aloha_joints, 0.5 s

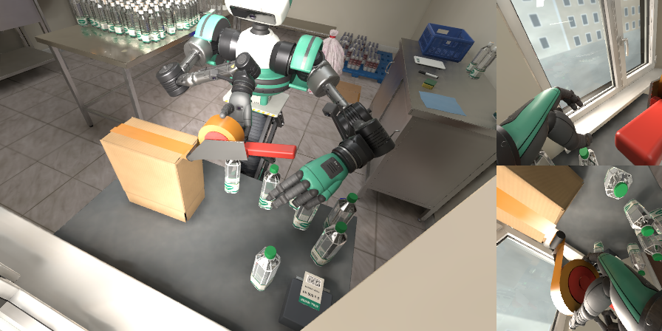R joints 81 2 -65 97 26 -95 -106, 549 111 406, 100 8 1, 0 16 -99, 96, tips 0 -12 121, 22 108 121, 4 107 123, -14 102 120, -30 92 108. L joints 68 50 -29 70 92 -64 -9, 648 314 391, 22 -49 -84, -89 25 -38, 57, tips 15 -11 125, 24 -82 125, 6 -83 125, -10 -40 66, -21 -39 60. Torso joints 292. Base. Camera 974 341 792, -66 -23 -72, -40 91 8
[1.182, 0.877, -0.512, 1.230, 1.608, -1.120, -0.154, 0.59, 0.015, -0.011, 0.125, 0.024, -0.082, 0.125, 0.006, -0.083, 0.125, -0.010, -0.040, 0.066, -0.021, -0.039, 0.060, 1.412, 0.042, -1.140, 1.696, 0.445, -1.663, -1.847, 1.00, 0.000, -0.012, 0.121, 0.022, 0.108, 0.121, 0.004, 0.107, 0.123, -0.014, 0.102, 0.120, -0.030, 0.092, 0.108, 0.292, 0.000, 0.000, 0.000]

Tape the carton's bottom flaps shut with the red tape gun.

[1.180, 0.879, -0.511, 1.234, 1.608, -1.120, -0.152, 0.60, 0.015, -0.011, 0.124, 0.024, -0.083, 0.125, 0.006, -0.083, 0.125, -0.010, -0.040, 0.066, -0.021, -0.039, 0.060, 1.411, 0.042, -1.146, 1.703, 0.440, -1.668, -1.845, 0.93, -0.003, 0.022, 0.123, 0.020, 0.098, 0.124, 0.003, 0.094, 0.123, -0.012, 0.087, 0.122, -0.026, 0.080, 0.110, 0.292, 0.000, 0.000, 0.000]
